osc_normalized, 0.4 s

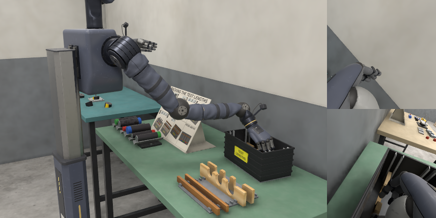R 618 -531 73, 32 -9 -94, -26 -97 0, 19, tips 15 23 124, 15 71 126, 6 43 73, -10 41 64, -22 40 57. L 549 286 510, 68 -69 -24, -72 -70 -1, 96, tips 15 12 123, 21 -106 124, 4 -106 125, -13 -107 122, -28 -104 102. Base. Camera -541 -1343 637, 56 79 -26, 81 -58 -1

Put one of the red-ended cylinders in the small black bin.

[-0.001, -0.002, 0.617, 0.000, 0.000, 0.000, 0.60, 0.000, 0.000, 0.000, 0.000, 0.000, 0.000, -0.001, 0.000, 0.006, 0.000, 0.000, 0.007, 0.004, 0.000, 0.010, 0.000, 0.000, 0.000, 0.000, 0.000, 0.000, -1.00, 0.000, 0.000, 0.000, 0.000, 0.000, 0.000, 0.000, 0.000, 0.000, 0.000, 0.000, 0.000, 0.000, 0.000, 0.000, 0.000, 0.000, 0.000]
